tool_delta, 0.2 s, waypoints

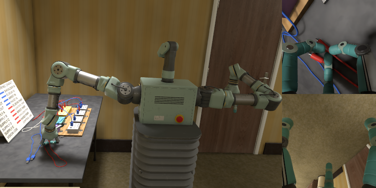R 610 446 1407, 0 100 0, -9 0 100, 142, tips 0 -82 147, 71 41 147, -71 41 147. L -518 713 1267, -23 86 46, 96 27 -2, 8, tips 0 9 133, 15 -8 132, -9 -7 133. Base. Camera 719, 2 27 96, 100 -7 0

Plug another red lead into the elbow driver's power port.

R500501500 L501501502499500499492t500498497i495503497m505505497 B500500500
